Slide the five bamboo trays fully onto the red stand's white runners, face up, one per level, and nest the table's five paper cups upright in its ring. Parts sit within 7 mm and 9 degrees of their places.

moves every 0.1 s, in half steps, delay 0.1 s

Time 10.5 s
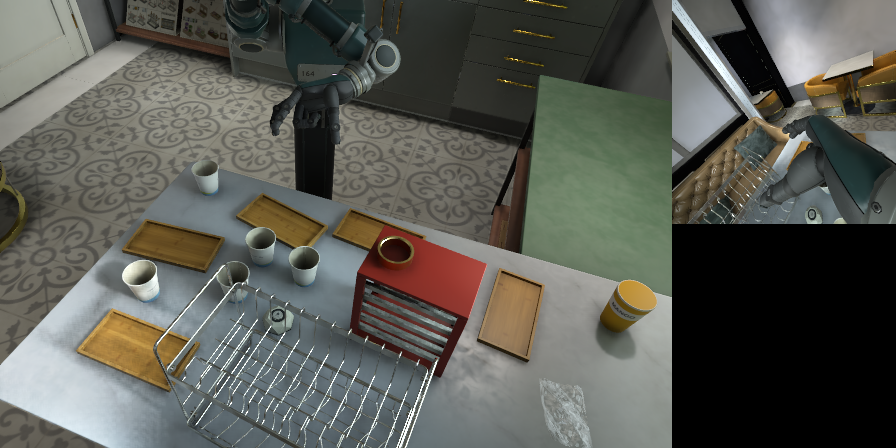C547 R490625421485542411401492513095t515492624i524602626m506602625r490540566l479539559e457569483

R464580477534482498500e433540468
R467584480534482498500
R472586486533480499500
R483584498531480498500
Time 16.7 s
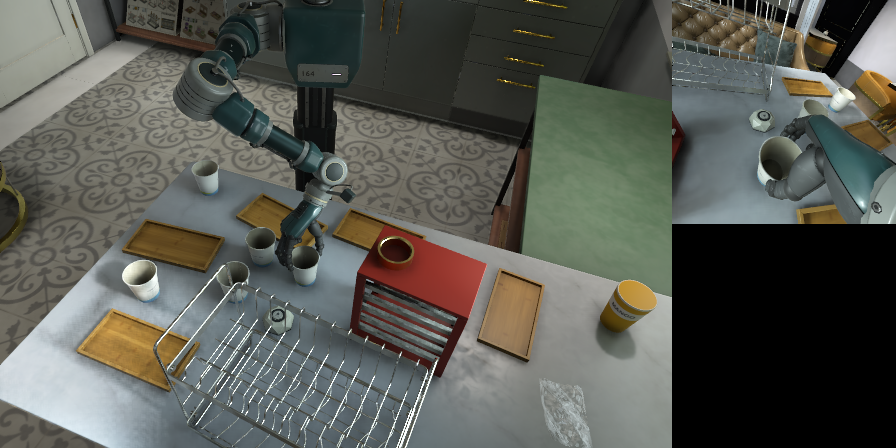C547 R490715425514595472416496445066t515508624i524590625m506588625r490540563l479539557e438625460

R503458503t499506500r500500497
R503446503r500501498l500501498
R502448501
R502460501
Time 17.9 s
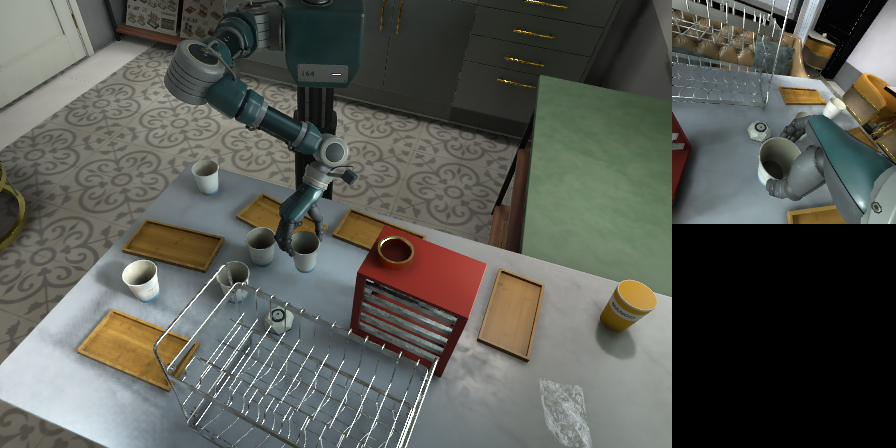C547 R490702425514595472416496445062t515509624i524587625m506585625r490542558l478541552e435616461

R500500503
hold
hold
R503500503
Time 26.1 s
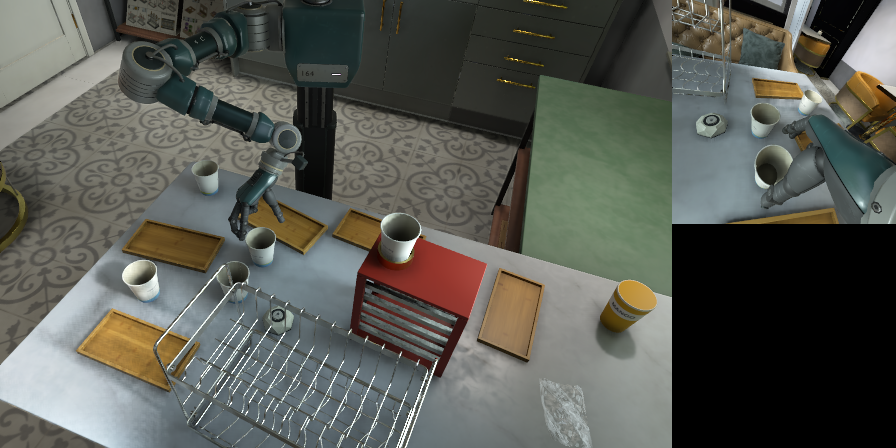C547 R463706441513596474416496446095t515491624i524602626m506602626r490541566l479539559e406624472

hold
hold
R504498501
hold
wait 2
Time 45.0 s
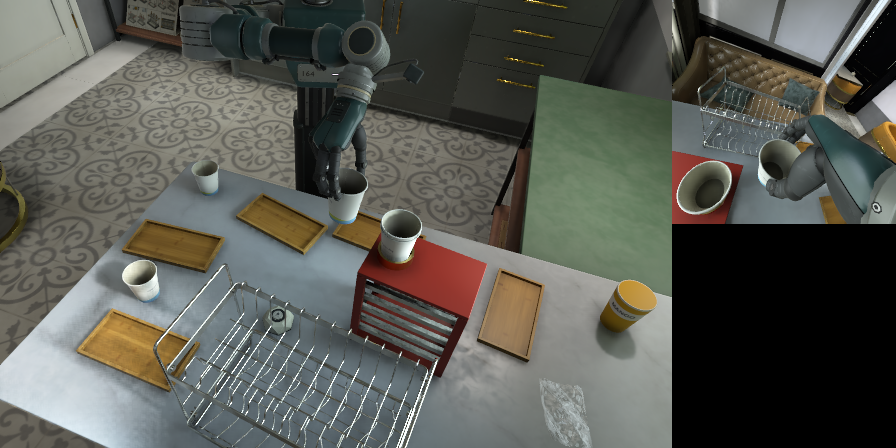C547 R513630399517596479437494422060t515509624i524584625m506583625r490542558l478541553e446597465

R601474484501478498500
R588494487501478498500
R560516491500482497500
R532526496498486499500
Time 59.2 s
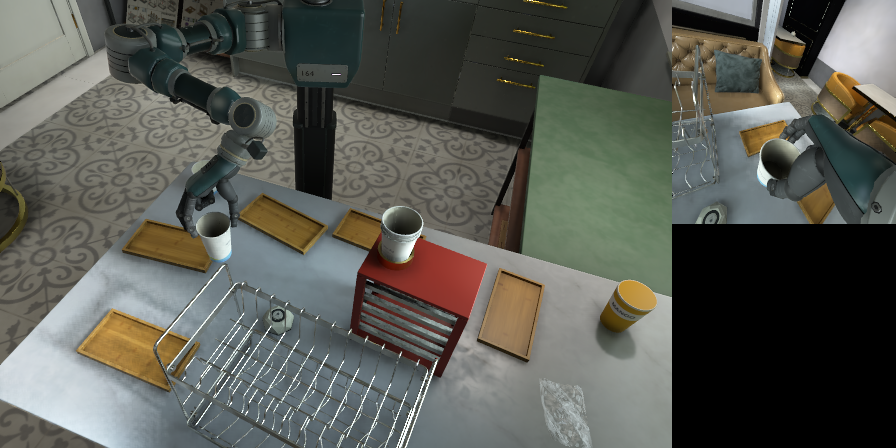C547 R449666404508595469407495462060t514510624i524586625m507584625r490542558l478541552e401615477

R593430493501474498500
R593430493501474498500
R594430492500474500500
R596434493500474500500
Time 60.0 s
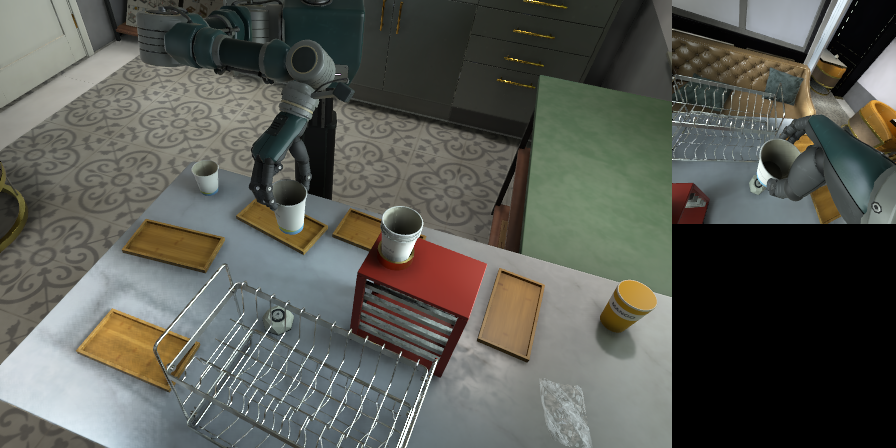C547 R487639400518595475426496433060t515510624i524585625m507583625r490542558l478541552e423602468

R604448490500480500500
R606450491499482502500
R609454491500482503500
R610460489499482502500t499506500
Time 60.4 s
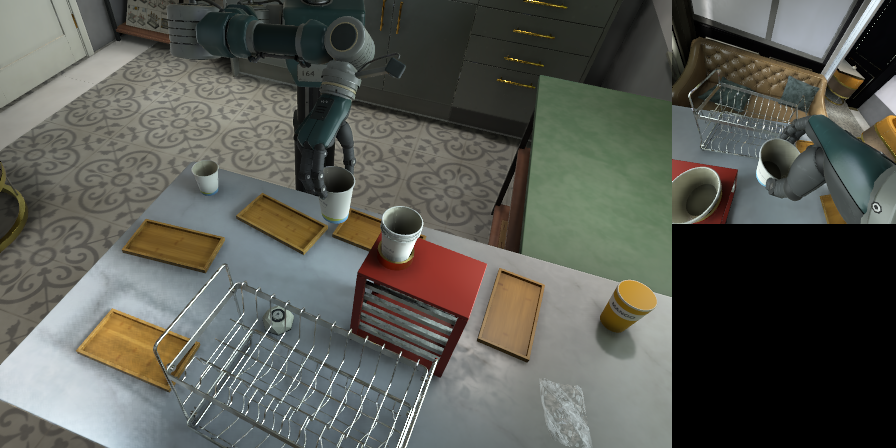C547 R507629398520595478436496424059t516510624i523586625m507583625r490542558l478541552e440597466

R610468489499480502500
R600482491499480502500
R586496492499480502500
R558512494499482502500
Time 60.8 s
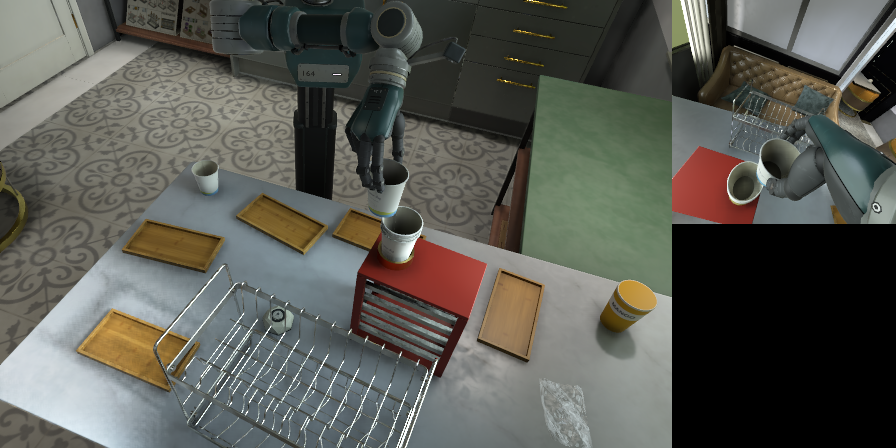C547 R529623396522596481446496416059t515510624i523586625m507583625r490542558l478541552e459595466

R531522498499484502500
R510518501
hold
hold
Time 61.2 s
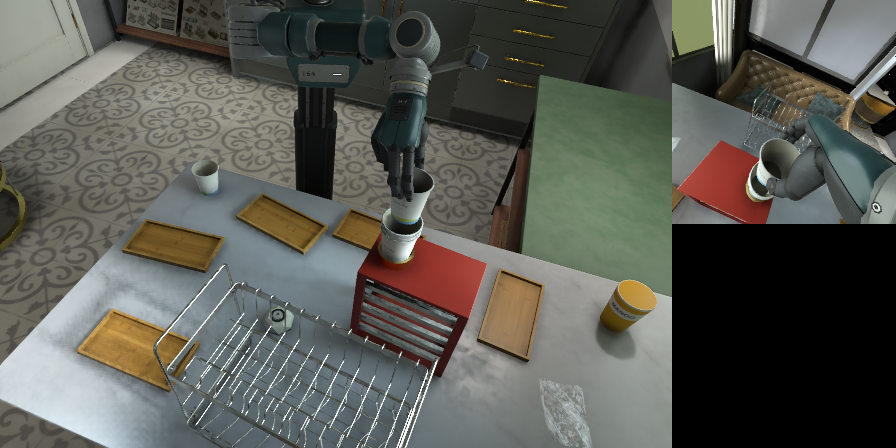C547 R537626395522596484456495410059t515510624i523586625m507583625r490542558l478541552e465597466

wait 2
R500500503
hold
R499502504
hold
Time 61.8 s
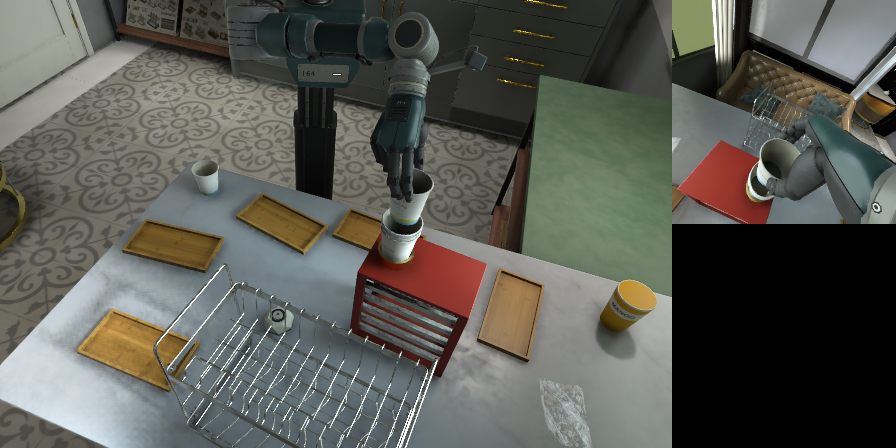C547 R537626395523596483456495411059t515510624i523586625m507583625r490542558l478541552e465597466

hold
hold
R502508504500500503500
R503518505499500504500
R503528505
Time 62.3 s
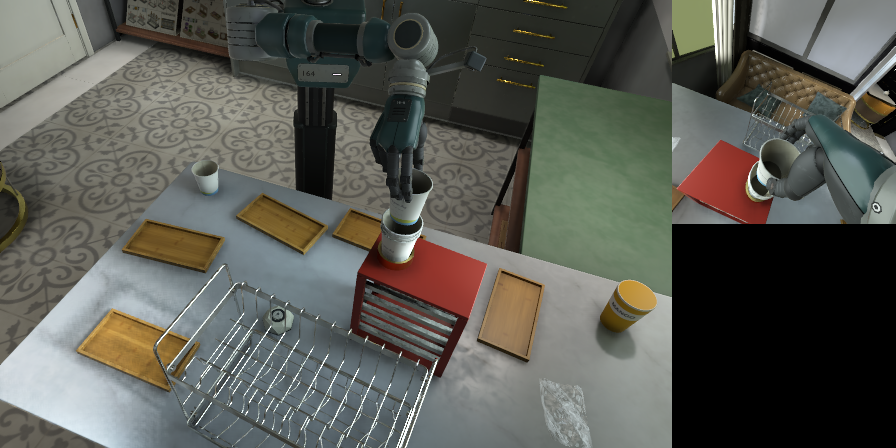C547 R537627395522596483456495411059t515510624i523586625m507583625r490542558l478541552e464597466

R503532503497500503500
R500542503499500502500
R500550503
R500558503
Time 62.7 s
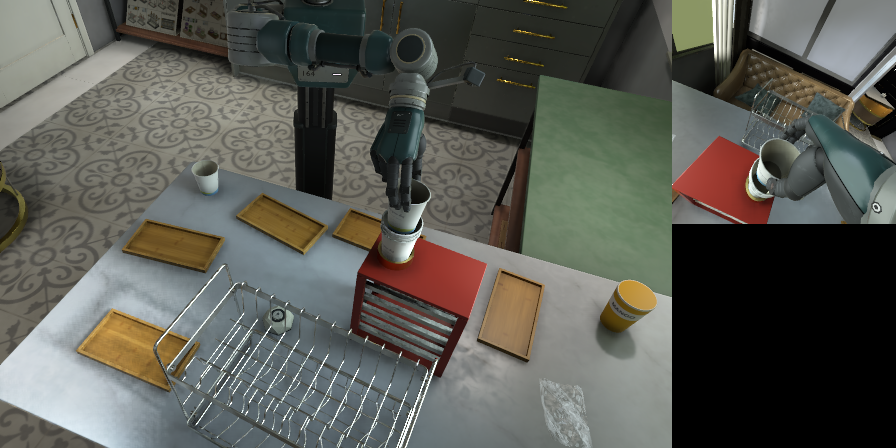C547 R537633395520596482456493411059t515510624i523586625m507583625r490542558l478541552e464600465

R500558503
R502548504
R502532504
R502516504
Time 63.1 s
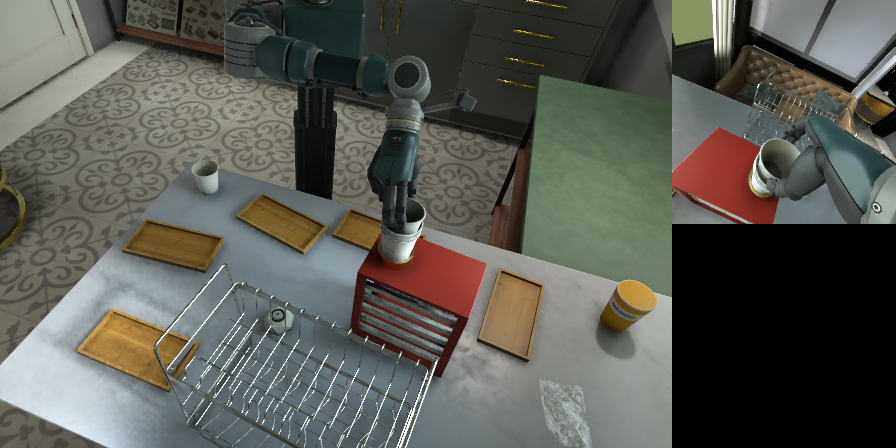C547 R537645395520596483456493411059t515510624i523586625m507583625r490542558l478541552e462605463

hold
hold
hold
Rt500503500i500499500m500498500
Rt499500500i500499500m500499500
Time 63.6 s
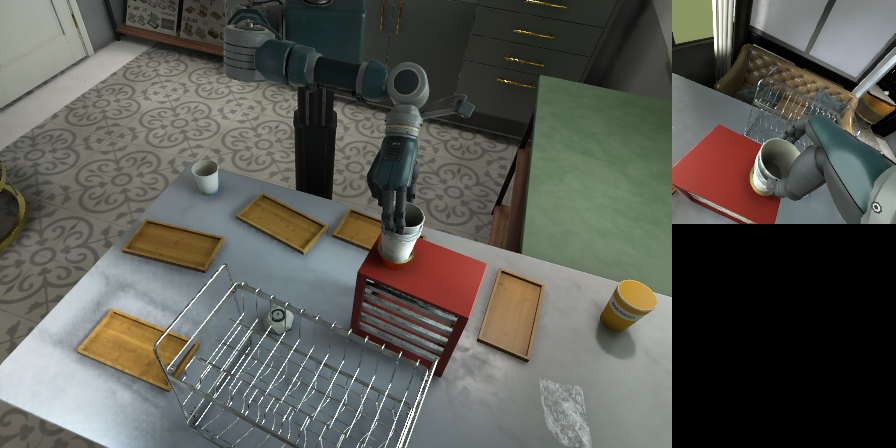C547 R537647395520596483456493411059t515510624i523586625m507583625r490542558l478541552e462605462

Rt500499500i500501500m500501500
Rt500498500i500502500m500502500
Rt500498500i500503500m500503500
Rt500497500i500503500m500503500
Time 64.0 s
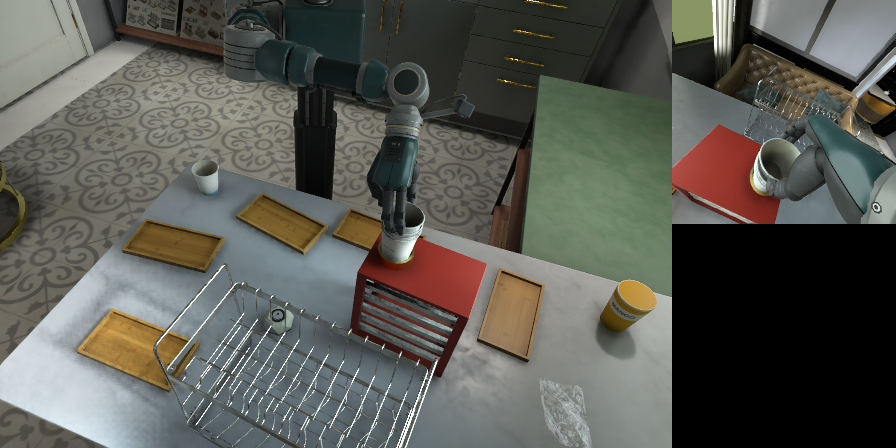C547 R537647395520596483456493411063t515508624i523587625m507585625r490542558l478541552e462606462

Rt500490500i500508500m500508500r500499502l500499502
Rt500485500i500510500m500511500r500499505l501498503
Rt500485499i500507500r500499504l501499505
Rt500494500r500500504
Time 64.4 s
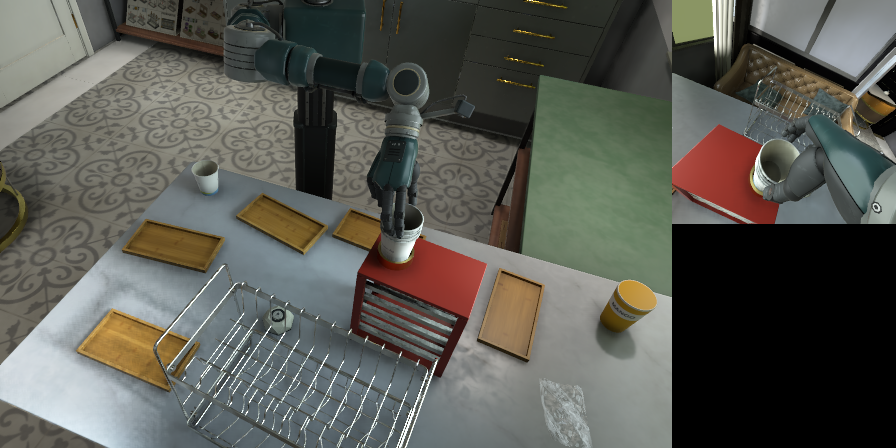C547 R537647395520596483456493411084t515496625i523597625m507594625r490541561l478539555e462606462

Rt500501500r500500502l500500503
Rt500504500r500500502
R500490503t500503500r500500502l500500502
R500476503
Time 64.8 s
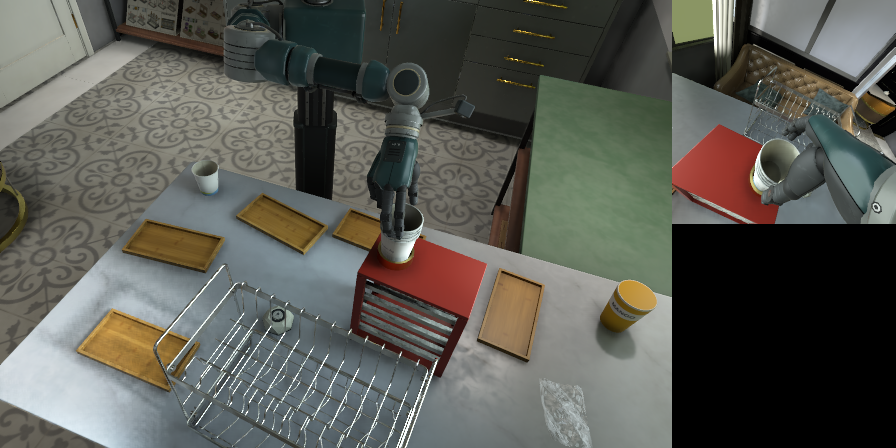C547 R537647395520596483456493411087t515496624i523598625m507597625r490541564l478539558e462606462

R497456503r500499501
R493440508r500499501
R485430511
R477430514
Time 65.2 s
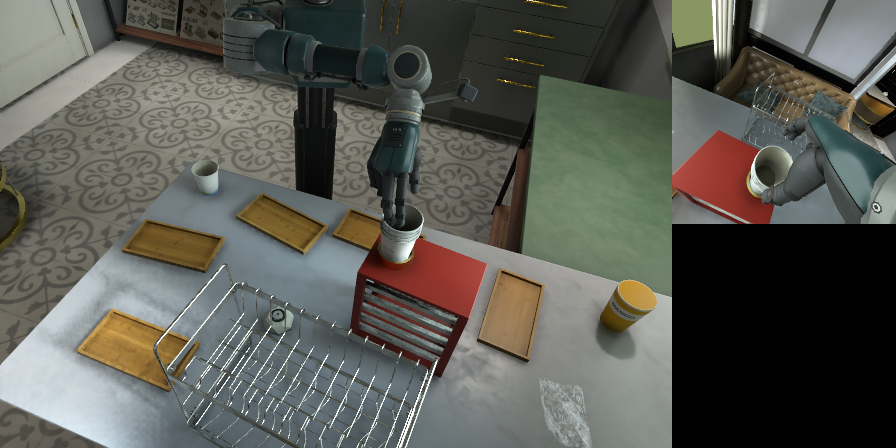C547 R536638396520596483456493411086t515496624i523598625m507597625r490540566l478539560e462602464

R476440516
R480456514
R489474509
R496488505
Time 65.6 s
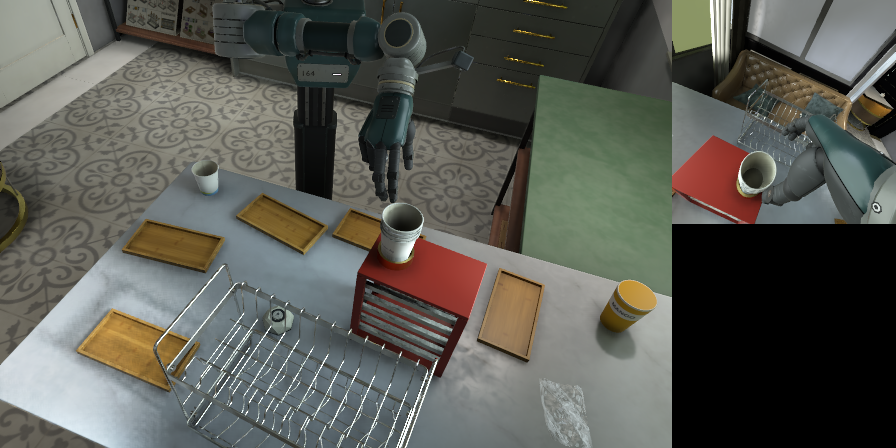C547 R532627398520596482456493411086t515496624i523598625m507597625r490540566l478539560e458596465

hold
hold
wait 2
R491514513t500506500i500495500m500495500
R478530526t500512500i500489500m500489500
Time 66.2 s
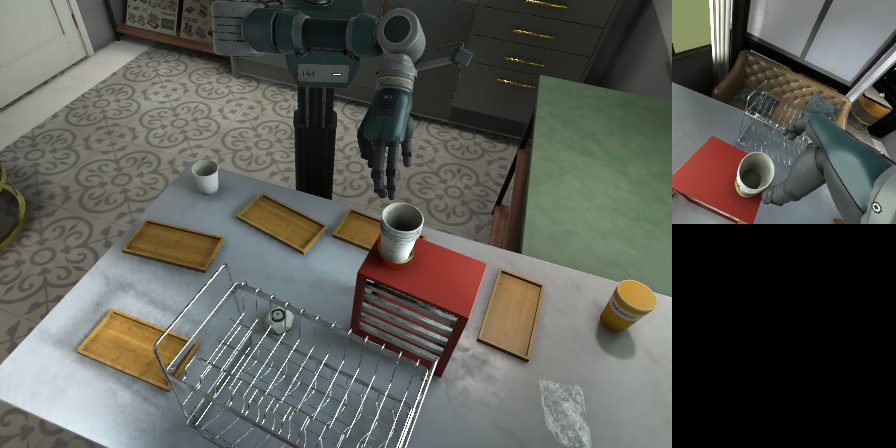C547 R531626398520596483456493411086t515496624i523598625m507597625r490540566l478539560e458595466

R462550541502500501500t500512500i500488500m500488500
R450562552502502501500t500512500i500489500m500488500
R443576559t500511500i500488500m500488500
R441580562502502501500t500503500i500499500m500498500
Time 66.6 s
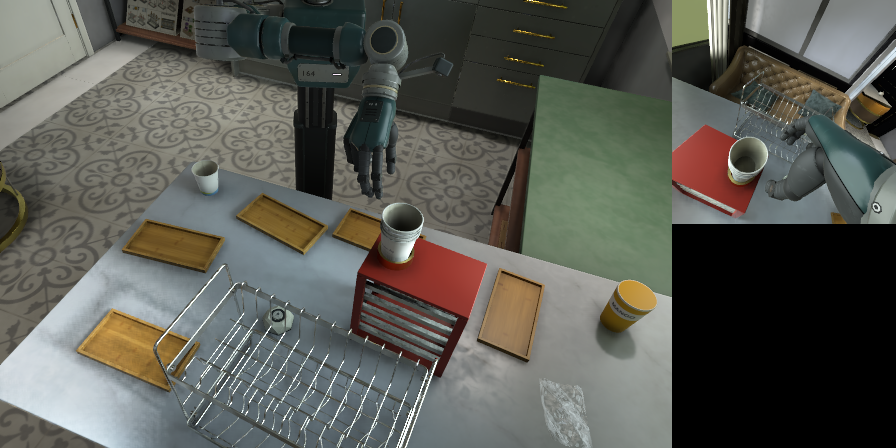C547 R525635405520597483455493411061t515508624i523585625m507585625r490540566l478539560e448597465

R441582562503502503500t501514498i500493499m499493498r500500498l501500498
R442582561503502503500t500501500i500497500m500497500r501500500l501500500
R443586559504502501500t500503500i500495500m500496500r500500501
R443586559504504501500t500507500i500496500m500496500r500501500l500500501
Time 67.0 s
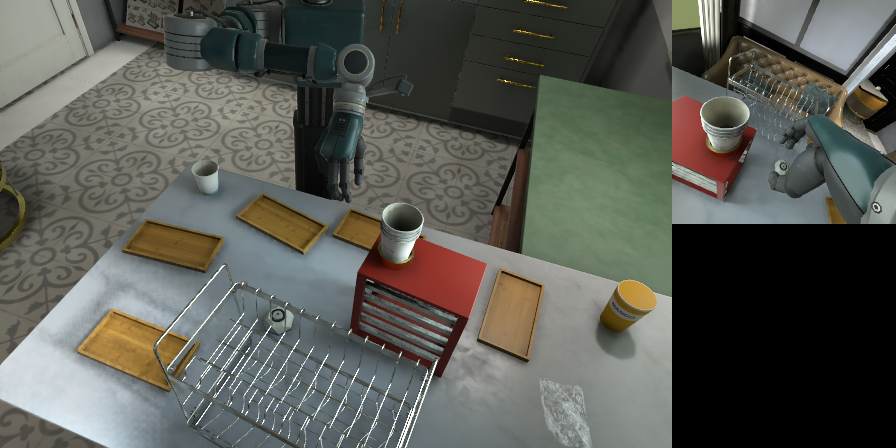C547 R512651417518597483454493411042t516520624i523577625m506576624r490540565l479539559e433603465

R442588558504504501500t501521496i500490499m500491498r500500497l500500498
R442586555504504501500t500502500i500498500m500499500r499500500l500499500
R442586555507504501500t499492501i500503500m500503501r500500501l500500501
R442584555507504501500t499487502r500500502
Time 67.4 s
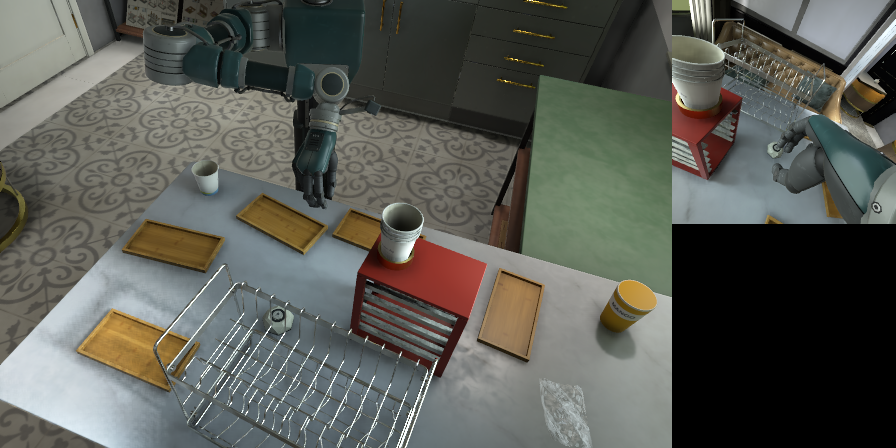C547 R500669428518597485452495412023t516531622i523570625m506570624r490540564l479539558e422611466

R439584558508504499500
R436580558510504498500
R435578560511504499500
R435576560511502499500
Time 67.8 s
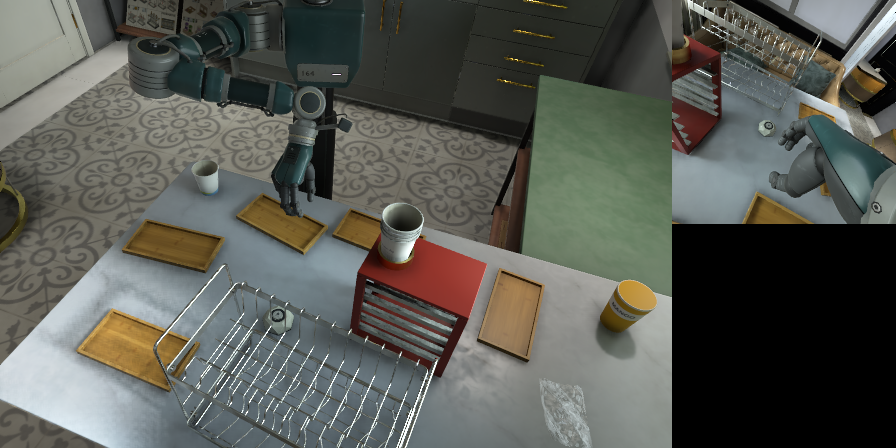C547 R488685439518598490449501414042t515519624i523576625m506575625r490540566l479539560e411620470

R433576561511502499500
R433574561513502498500
R433576561515502497500
R436576558515502497500
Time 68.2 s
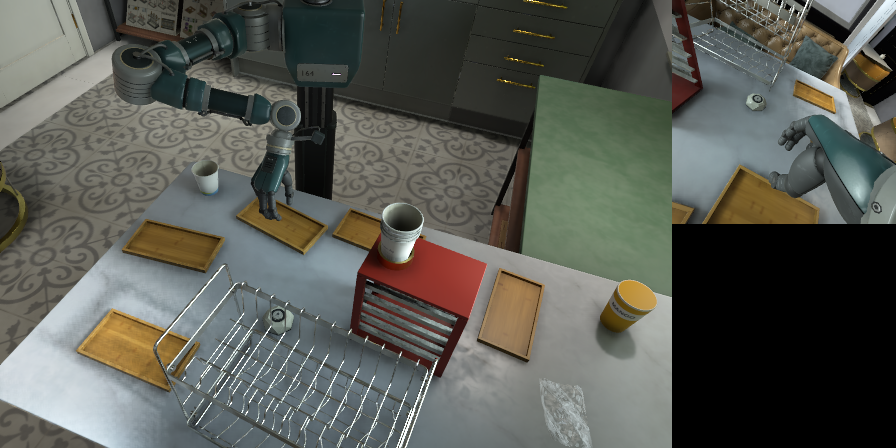C547 R474701451520598497448508415042t515519624i523576625m506575625r490540566l479539560e398628477

R441578552517500499500
R451574545518500497500
R465564531517500496500
R480548517513502498500
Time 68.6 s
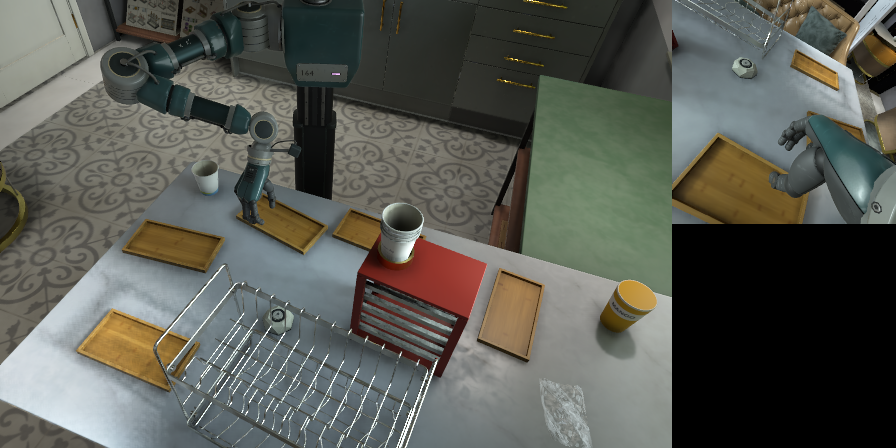C547 R462716462522597509448519417042t515519624i523576625m506575625r490540566l479539560e388635488

R493526508
R502508501503500500500
hold
R502498501
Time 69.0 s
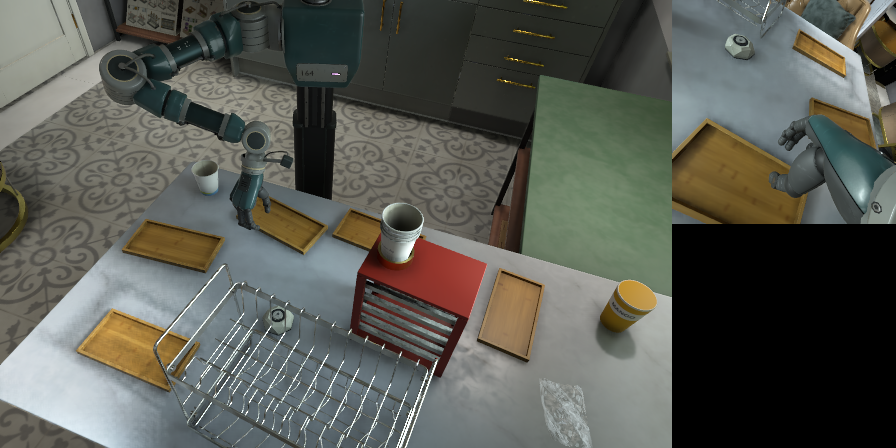C547 R459723465523596514448525418042t515519624i523576625m506575625r490540566l479539560e386637490

hold
R502506501t500506500i500496500m500495500
R502518501
R502532501t500506500i500496500m500495500
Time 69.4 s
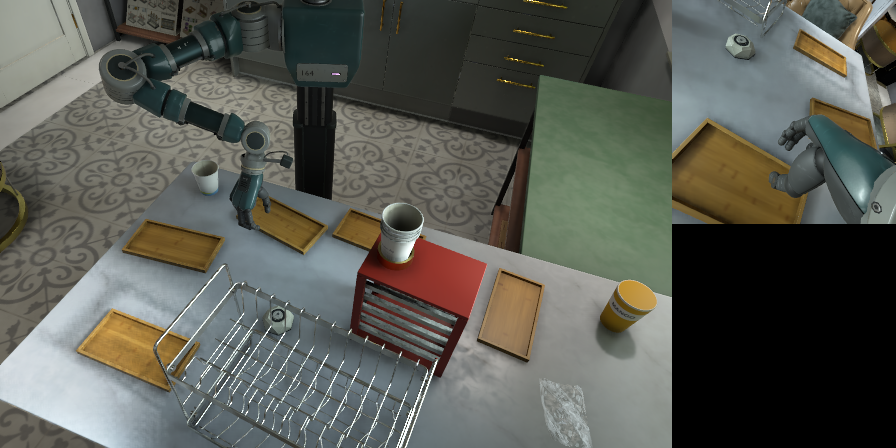C547 R459723464523596514448525418040t515519624i523575625m506574625r490540566l479539560e386637490

R500542503t500504500i500496500m500495500e508516494
R500542503499502502500t500504500i500496500m500495500
R500536503t500504500i500496500m500495500
R502524501t500504500i500496500m500495500
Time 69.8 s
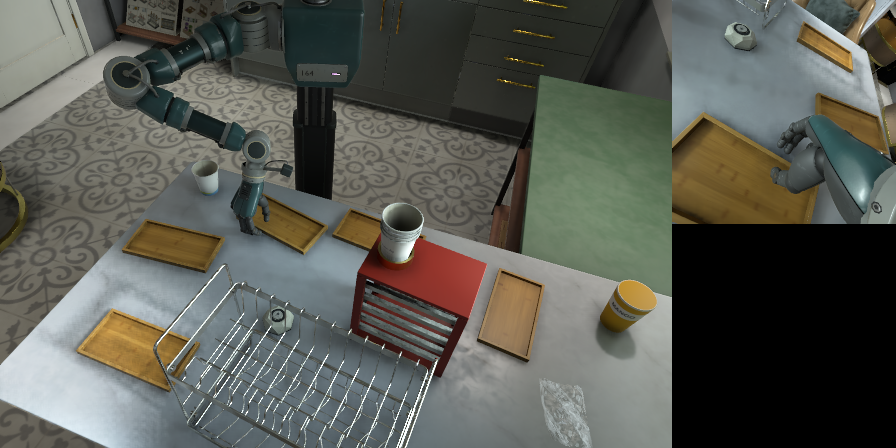C547 R459730465523596514448525418027t515526624i523569625m506567625r490540566l479539560e388641489

Rt500504500i500496500m500495500
Rt500504500i501497501m500497501
Rt500504500i500497501m500497501
Rt500504500i500496501m500496501
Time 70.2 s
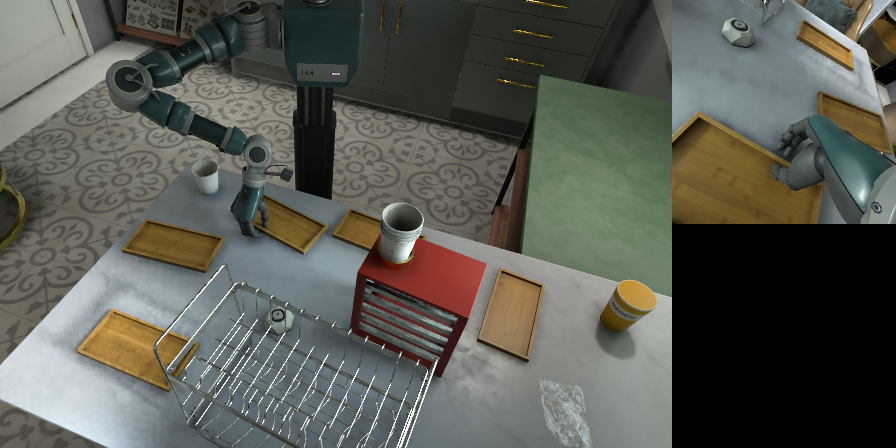C547 R459733464523597513447523419017t515531624i523564625m506561625r490540566l479539560e388642489

Rt500504500i500495500m500496500
Rt500505500i500494500m500495500
Rt500505500i500494500m500495500
Rt499500500i500495500m500501500
